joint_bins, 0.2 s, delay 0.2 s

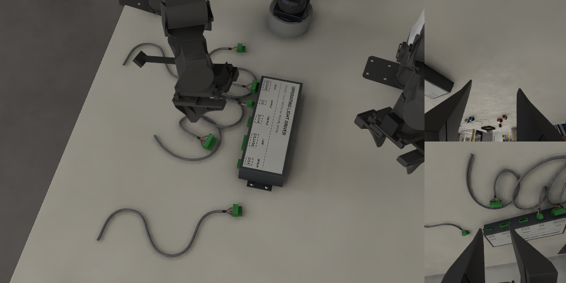R joints 33 23 78 67 74 -57, 391 -73 112, 1 34 -94, -100 -3 -2, 43. L joints -3 -7 112 54 81 -34, 351 312 118, 36 -13 -92, 53 85 8, 75. Camera 1117 237 1188, -52 -20 -83, -37 93 1

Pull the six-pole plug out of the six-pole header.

128 128 128 129 128 128 148 128 128 128 128 128 128 255
